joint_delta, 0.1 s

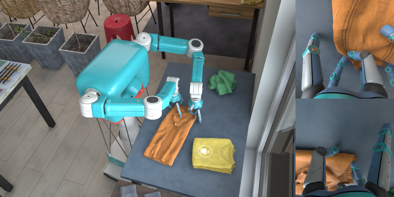R joints 94 -3 -91 80 89 -69 55, 306 141 14, 0 5 -100, 69 72 3, 38, tips 0 -26 123, 94 0 110, 0 25 123, -96 0 108. L joints 71 42 -77 99 -102 80 -63, 443 140 13, -1 -2 -100, -71 -71 2, 1, tips 0 17 121, 75 0 122, 0 3 121, -75 0 122. Torso joints 413. Base. Camera 841 -870 1369, -40 54 -74, 87 48 -12

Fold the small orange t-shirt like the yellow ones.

R500500500499501500499498t500501500i502500498m500500500r499500500 L498498497497496499500499t500473481i500500500m500534460r500500500 B500500500
